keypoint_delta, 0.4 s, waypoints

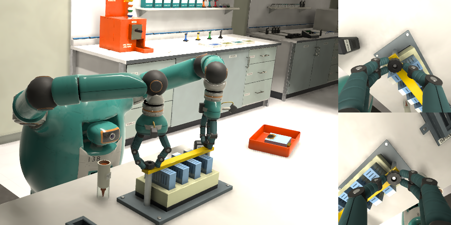R -19 525 1199, 0 100 0, -99 0 -16, 27, tips 0 -25 146, 12 19 147, -12 18 147. L 168 525 1397, 0 100 0, 16 0 -99, 28, tips 0 25 145, 12 -20 147, -12 -19 147. Base. Camera 676, 2 30 95, 100 -7 0

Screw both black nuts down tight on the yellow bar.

R500500502481499485521500515t500537481i500474487m500474488 L501500501485500520516500478t500464482i500527488m500526488 B500500500
